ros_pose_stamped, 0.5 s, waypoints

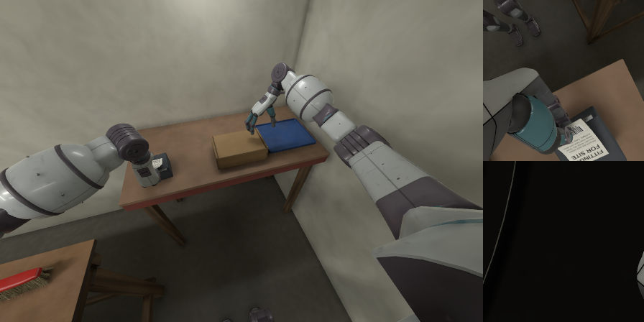R 779 -325 146, -6 -11 -99, -3 99 -11, 101, tips 22 -3 154, 30 118 155, 6 118 154. L 667 222 119, 76 9 -64, 63 8 77, 0, tips 22 -47 153, 29 -62 154, 6 -64 154. Base. Camera 143 -23 663, 64 -19 -75, -28 -96 0
right_pose: {position: {x: 0.7788, y: -0.3252, z: 0.1463}, orientation: {x: 0.016, y: -0.998, z: 0.056, w: 0.032}}
right_gripper: {position: 0.1006}
right_thumb: {thumb_x: 0.0216, thumb_y: -0.0027, thumb_z: 0.1535}
right_index: {index_x: 0.0299, index_y: 0.1184, index_z: 0.1548}
right_middle: {middle_x: 0.0061, middle_y: 0.1182, middle_z: 0.1543}
left_pose: {position: {x: 0.6668, y: 0.2220, z: 0.1185}, orientation: {x: 0.601, y: 0.677, z: 0.318, w: 0.282}}
left_gripper: {position: 0.0000}
left_thumb: {thumb_x: 0.0216, thumb_y: -0.0469, thumb_z: 0.1531}
left_index: {index_x: 0.0293, index_y: -0.0624, index_z: 0.1545}
left_middle: {middle_x: 0.0056, middle_y: -0.0645, middle_z: 0.1541}
base: {forward: 0.0000, left: 0.0000, turn_left: 0.000}

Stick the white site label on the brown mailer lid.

right_pose: {position: {x: 0.8078, y: -0.3382, z: 0.1473}, orientation: {x: -0.004, y: -0.998, z: 0.069, w: 0.005}}
right_thumb: {thumb_x: 0.0208, thumb_y: -0.0029, thumb_z: 0.1536}
right_index: {index_x: 0.0299, index_y: 0.1185, index_z: 0.1548}
right_middle: {middle_x: 0.0060, middle_y: 0.1182, middle_z: 0.1542}
left_pose: {position: {x: 0.6764, y: 0.1772, z: 0.2018}, orientation: {x: 0.604, y: 0.673, z: 0.320, w: 0.283}}
left_thumb: {thumb_x: 0.0227, thumb_y: -0.0566, thumb_z: 0.1494}
left_index: {index_x: 0.0293, index_y: -0.0564, index_z: 0.1525}
left_middle: {middle_x: 0.0066, middle_y: -0.0615, middle_z: 0.1521}
base: {forward: 0.0000, left: 0.0001, turn_left: 0.000}
